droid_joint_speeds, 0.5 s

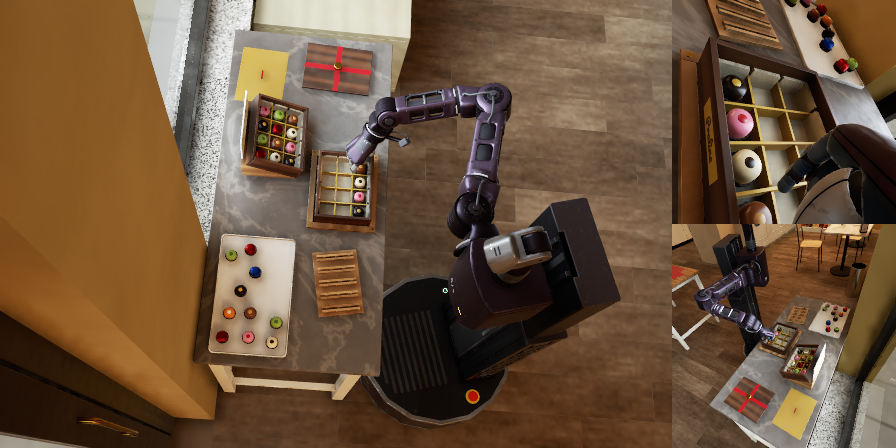R joints 90 121 -105 114 106 -52 -47, 241 -447 876, -9 -5 -99, 86 50 -10, 22, tips 14 15 105, 13 63 105, 5 37 57, -8 34 52, -18 34 47. Torso joints 627. Base. Camera 610 319 2683, -14 -32 -94, -98 20 8

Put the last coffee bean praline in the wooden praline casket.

[-0.13, -0.34, 0.22, 0.34, -0.25, 0.13, 0.84, 0.72, -0.002, 0.002, 0.000, 0.000, 0.000, 0.000, 0.000, 0.000, 0.008, 0.000, 0.000, 0.006, -0.001, -0.002, 0.005, 0.000, 0.000, 0.000, 0.000]
